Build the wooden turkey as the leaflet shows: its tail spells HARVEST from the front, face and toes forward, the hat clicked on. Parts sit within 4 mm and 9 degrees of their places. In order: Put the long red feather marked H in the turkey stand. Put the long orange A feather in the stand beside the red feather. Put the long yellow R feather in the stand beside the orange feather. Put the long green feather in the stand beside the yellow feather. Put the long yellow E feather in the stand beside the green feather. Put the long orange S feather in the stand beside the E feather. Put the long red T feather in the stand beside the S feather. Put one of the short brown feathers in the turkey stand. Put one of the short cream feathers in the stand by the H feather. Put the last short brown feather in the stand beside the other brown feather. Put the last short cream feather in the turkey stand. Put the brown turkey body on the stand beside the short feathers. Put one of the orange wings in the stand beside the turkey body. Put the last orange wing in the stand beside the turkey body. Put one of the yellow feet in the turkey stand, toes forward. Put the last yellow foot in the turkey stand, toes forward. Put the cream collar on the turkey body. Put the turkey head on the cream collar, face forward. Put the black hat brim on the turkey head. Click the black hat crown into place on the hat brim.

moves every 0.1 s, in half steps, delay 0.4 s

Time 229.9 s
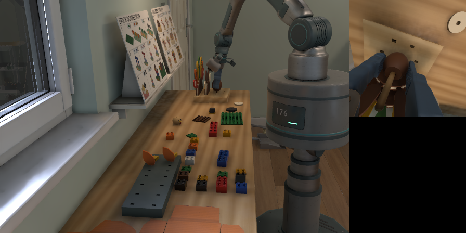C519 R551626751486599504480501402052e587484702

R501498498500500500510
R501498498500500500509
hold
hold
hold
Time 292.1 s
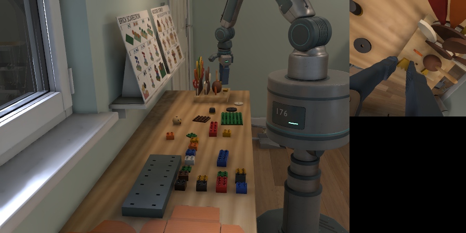C519 R560616742499599514490486598026e589472692

R502518508
R500508500
hold
hold
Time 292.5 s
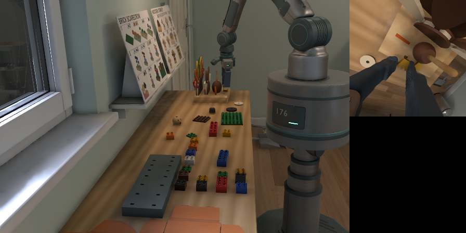C519 R564623752499599515492485599026e590479699

hold
hold
hold
R498498499
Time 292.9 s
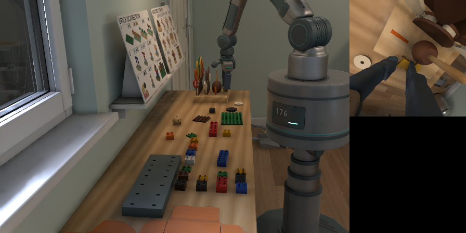C519 R564625753499599515492485598026e589480700

hold
R499498497
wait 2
R501504498502502501500
R501508498
R502512497
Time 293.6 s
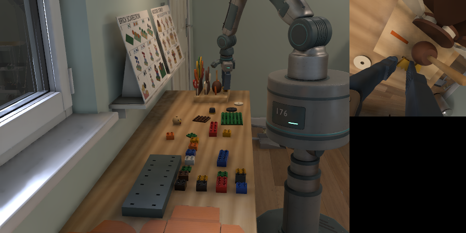C519 R563625752499599515492485598026e589480700

R501512498
R501516498
R501518498
R501516498
